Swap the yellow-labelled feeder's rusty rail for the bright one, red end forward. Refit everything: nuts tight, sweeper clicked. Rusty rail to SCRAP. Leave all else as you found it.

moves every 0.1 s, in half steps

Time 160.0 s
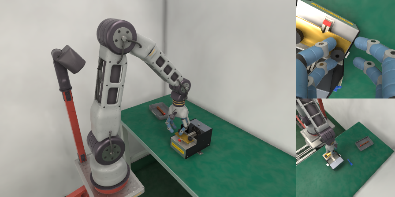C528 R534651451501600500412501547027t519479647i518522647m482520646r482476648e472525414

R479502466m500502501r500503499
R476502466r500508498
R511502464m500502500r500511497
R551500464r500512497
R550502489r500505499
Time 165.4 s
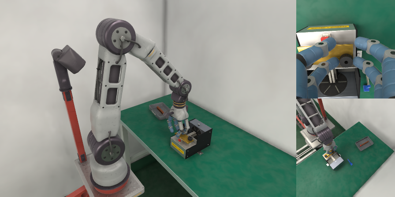C528 R535651448500600500438500579029t519478647i518522647m482520648r482480647e472525413

R514500490501380498500r500498500
R517500492498380499500i500499500m500502500r500498500
R519500496499380497500m500502500
R519500500501386498500t500501500
R511500502500426500500m500501499
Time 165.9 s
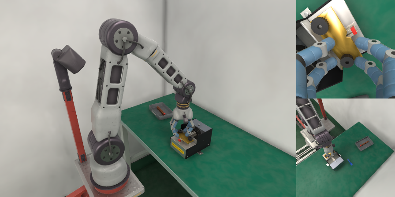C528 R539651446500600501401500485030t519477647i518523647m482523647r482477647e475526413

Rm500500499
hold
hold
Rt500503500i500497500m500492500r500508500
hold
hold
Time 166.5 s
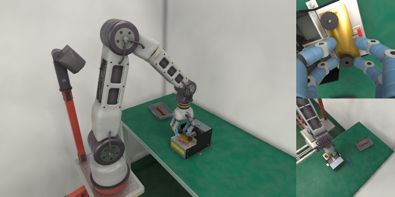C528 R539651446500600501404500473025t519480647i518521647m482520647r482482647e475526413

Rm500491500
Rm500487498r500505499
Rm500484497r500507498
Rm500481494r500510497
Rm500479491r500512495
Rr500514494
R503502499501500498500m500480491r500516493
hold
